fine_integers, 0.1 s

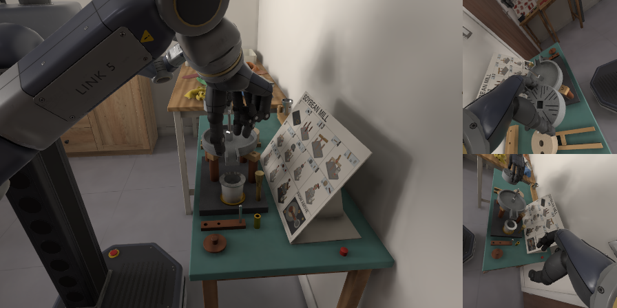R 442 -328 1099, 0 0 -100, 55 83 0, 54, tips 15 12 124, 23 81 126, 6 81 125, -10 40 66, -21 39 60. L 428 213 972, 0 0 -100, -23 97 0, 94, tips 15 8 124, 21 -100 125, 4 -101 125, -13 -95 122, -28 -105 102. Base. Camera 414 -720 1301, 6 86 -51, 100 -7 -1
44156,-32792,109946,-9075,-30068,7,5353,1519,1240,12436,2327,8096,12573,615,8090,12513,-1020,3993,6611,-2117,3927,5959,42793,21329,97184,3560,-31210,-6,9358,1535,829,12424,2144,-9998,12497,416,-10061,12521,-1291,-9546,12178,-2788,-10457,10193,0,0,0

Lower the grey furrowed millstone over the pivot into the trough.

44113,-32801,109946,-9075,-30068,-9,5336,1534,1245,12438,2317,8112,12570,613,8076,12509,-1027,3984,6613,-2131,3914,5902,43622,17908,101061,1661,-31359,-34,7879,1427,-3768,12522,2044,-7498,12661,424,-8569,12465,-1233,-8997,12238,-2777,-10455,10194,-1,17,1
